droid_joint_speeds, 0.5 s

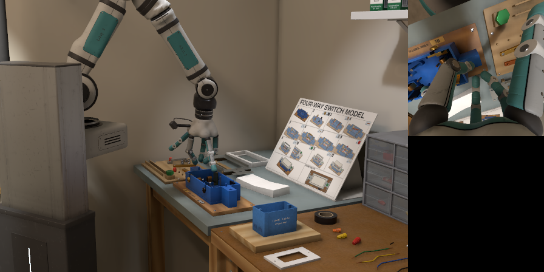R joints 43 20 127 13 36 -36, 372 -244 81, 4 13 -99, 96 -29 0, 20, tips 0 -19 147, 110 -36 131, 11 14 146, -11 15 146, -109 -35 133. Torso joints 777. Base. Camera -1103 -1153 521, 84 51 -20, 52 -86 -1

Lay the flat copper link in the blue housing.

[-0.26, 0.04, -0.07, -0.14, -0.05, -1.54, 0.87, 0.000, 0.000, 0.000, 0.002, -0.001, -0.002, 0.000, 0.000, 0.000, 0.000, 0.000, 0.000, 0.000, 0.000, 0.000, 0.000, 0.000, 0.000, 0.000]
